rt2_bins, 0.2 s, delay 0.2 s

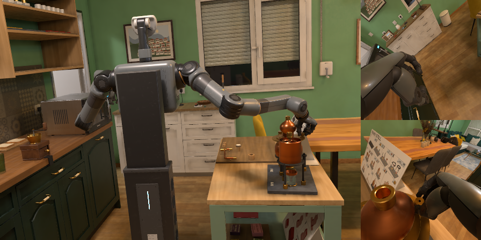R 176 -755 1008, 38 19 -91, 46 -89 0, 18, tips 16 30 123, 25 65 125, 6 63 123, -13 41 57. L 521 352 1167, 0 0 -100, -100 9 0, 17, tips 17 -23 108, 26 -69 109, 6 -44 75, -13 -40 67. Base. Camera -1575 -388 1464, 97 14 -20, 13 -99 -8

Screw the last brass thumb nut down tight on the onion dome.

0 129 128 129 122 136 178 196 128 125 129 128 129 128 128 130 128 128 128 128 128 128 128 128 128 128 210 128 128 128 128 128 128 128 128 128 128 128 128 128 128 128
